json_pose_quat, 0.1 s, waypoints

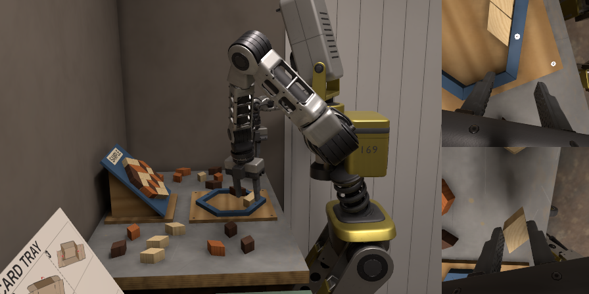R 257 -384 95, 1 -1 -100, -93 -37 0, 32. L 266 -2 79, -9 -18 -98, -88 47 0, 54. Base. Camera 240 1313 538, 8 -97 -23, -100 -8 -2
{"right": {"position": [0.257, -0.384, 0.095], "rotation": [0.001, 0.827, -0.562, 0.004], "gripper": 0.032}, "left": {"position": [0.266, -0.002, 0.079], "rotation": [0.088, 0.509, -0.854, 0.055], "gripper": 0.054}, "base": [0.000, 0.000, 0.000]}

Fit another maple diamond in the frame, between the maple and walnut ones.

{"right": {"position": [0.260, -0.357, 0.098], "rotation": [0.004, 0.815, -0.579, 0.002], "gripper": 0.029}, "left": {"position": [0.265, 0.022, 0.080], "rotation": [0.088, 0.499, -0.861, 0.053]}}
